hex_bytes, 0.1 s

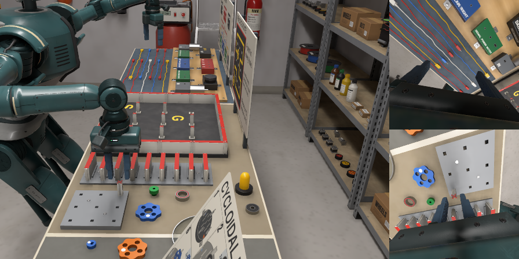R -173 522 792, 0 100 0, -100 0 -1, 29. L -177 410 1724, 0 100 0, 59 0 -81, 110. Base. Camera 1448, 1 45 90, 100 -3 0

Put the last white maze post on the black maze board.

802801842800800800BBB800800800800800800000800800800
